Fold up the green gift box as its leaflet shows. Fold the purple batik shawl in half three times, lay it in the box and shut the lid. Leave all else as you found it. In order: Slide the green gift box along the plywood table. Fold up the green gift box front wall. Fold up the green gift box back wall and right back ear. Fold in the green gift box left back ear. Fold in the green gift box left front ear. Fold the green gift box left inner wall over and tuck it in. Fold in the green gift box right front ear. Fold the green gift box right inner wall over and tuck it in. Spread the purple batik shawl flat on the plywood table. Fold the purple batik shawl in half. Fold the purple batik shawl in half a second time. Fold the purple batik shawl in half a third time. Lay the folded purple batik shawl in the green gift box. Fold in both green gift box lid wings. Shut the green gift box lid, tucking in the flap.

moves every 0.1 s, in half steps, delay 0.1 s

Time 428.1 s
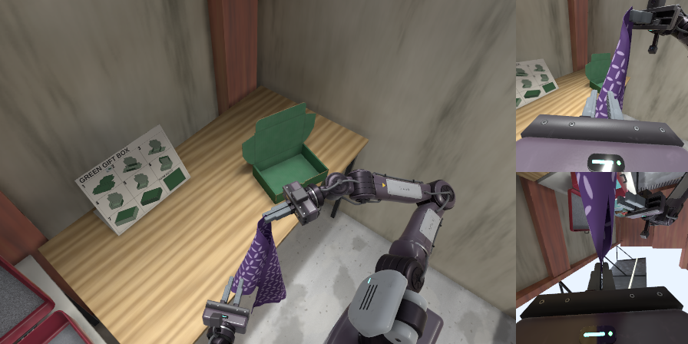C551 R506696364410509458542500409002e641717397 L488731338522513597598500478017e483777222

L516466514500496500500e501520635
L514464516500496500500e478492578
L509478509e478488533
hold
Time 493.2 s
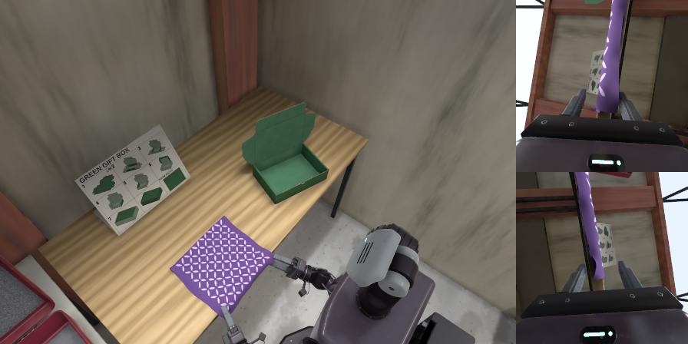C551 R518828398407479531520402493060e621783395 L471829350455479587490598518059e493784248

R498496500e508500497 L512496488e508498485
R498498500e508500497 L511496488e508500485
R500498500e508500497 L509496489e506500487
hold
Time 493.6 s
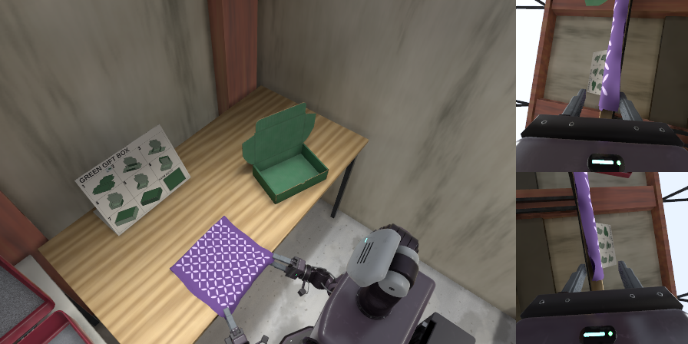C551 R517828398407479531520402493060e623783394 L473828348455479587490598518059e495783245

hold
hold
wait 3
R502502502
hold
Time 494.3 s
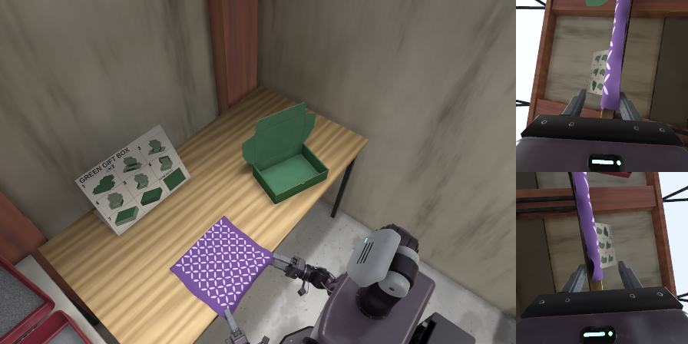C551 R517827399407479531520402493060e623783394 L474827347455479587490598518059e495783244

hold
R500500498
R500500498500500500460 L502502500500500500460
R502500500500500500460 L502502500500500500460
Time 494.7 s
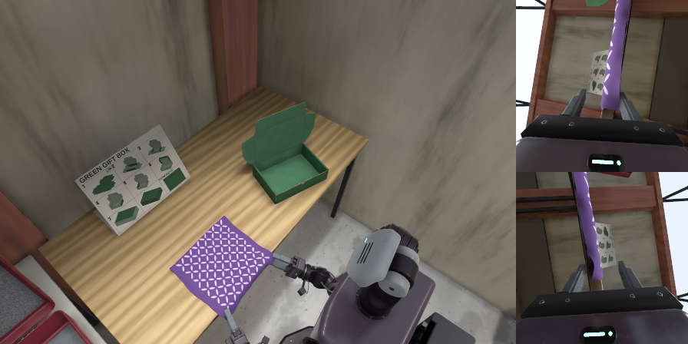C551 R517827399407479531520402493060e623783394 L474827347455479587490598518059e495783244

R502502500500500500460 L502502498500500500460
R502502498500500500460 L500500498500500500460
R500502498500500500473
hold
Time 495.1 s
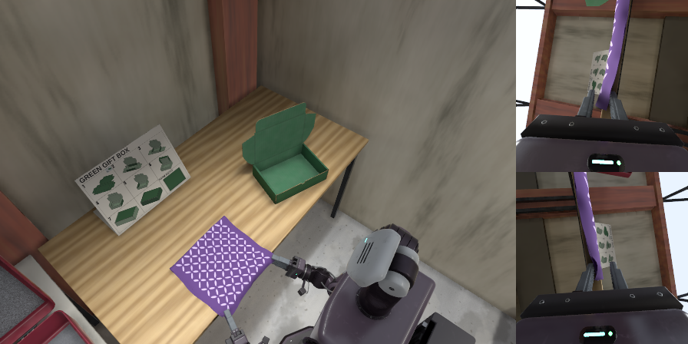C551 R517827399407479531520402494022e623783394 L474827347455479587490598518020e495783244

L502502500
R502500500
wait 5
R500502498
R498502498e505502491 L500500502502498500500e510504497
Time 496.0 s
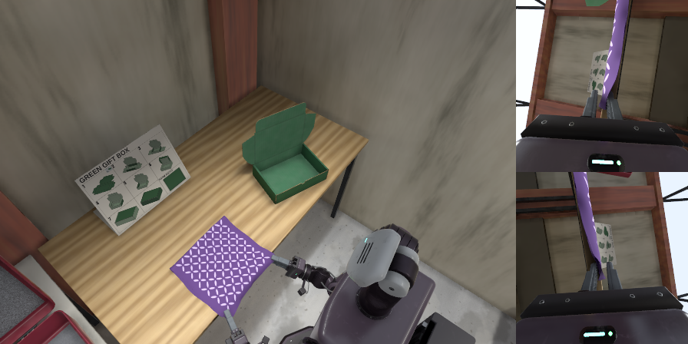C551 R517827399407479531520402494016e623783394 L474827347455479587490598518016e495783244

R496500499e507502491 Le513504494
R498500498e505502493 L500500502
R498500498e501502496
R498500498500498500500 L498500502
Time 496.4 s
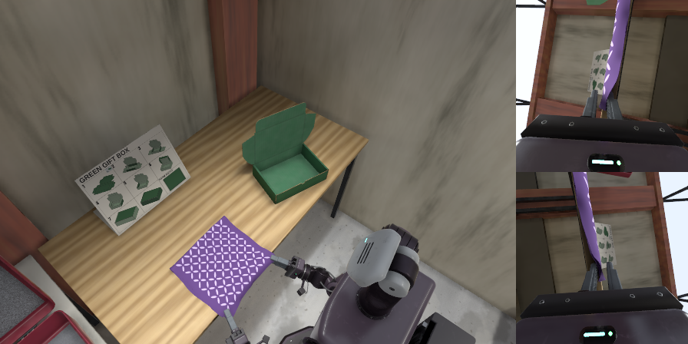C551 R517827399407479531520402493016e624783392 L474827347454479586490598519016e497784243

R498500498
hold
hold
hold
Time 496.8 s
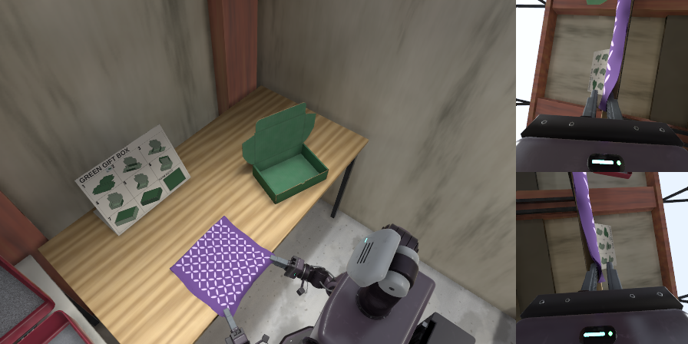C551 R516827399407479530520402494016e624783392 L474827348454479586490598519016e496784244

R500502502500502498484 L500502500498498498484
R500502502497504496500 L498504500494496497500
R498502502497506494500 L498504500494496497500
R498504502499506494500 L498502502494496497500
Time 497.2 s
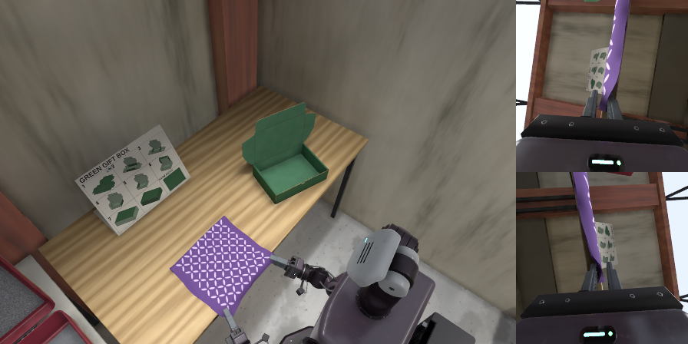C551 R516827399407482533517402494016e625783393 L473827348452483586492598515016e496783243

hold
hold
hold
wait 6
R498492502495500495500 L498494500495500495500
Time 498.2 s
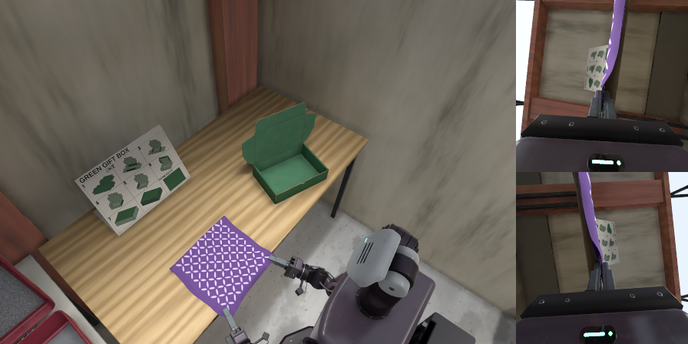C551 R516827399407484534515401494003e625783393 L473827348451485586492599513003e495782242

R497484505490500487500 L494486503490500489500
R495482505486500484500 L493482505488500486500
R491480505486500484500 L491478509488498484500
R485476510486500484500 L486474512485498482500
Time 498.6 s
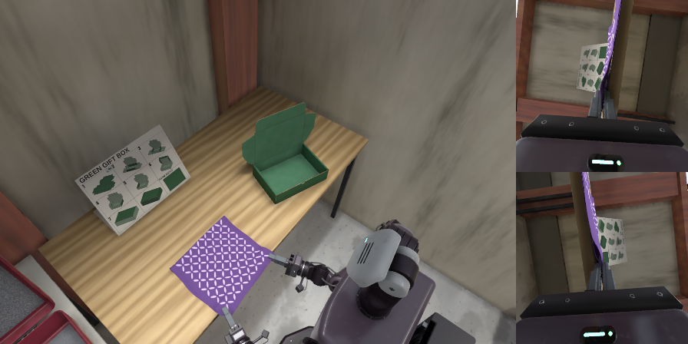C551 R514823400406497535504400504003e629776399 L472824349449499586504600504003e490776237

R488482512481500480500 L482476517483500480500
R486482512481500476500 L486482512481502478500
R484478512480498474500 L486480512481502476500
R484478514478498475500 L484478514478500475500
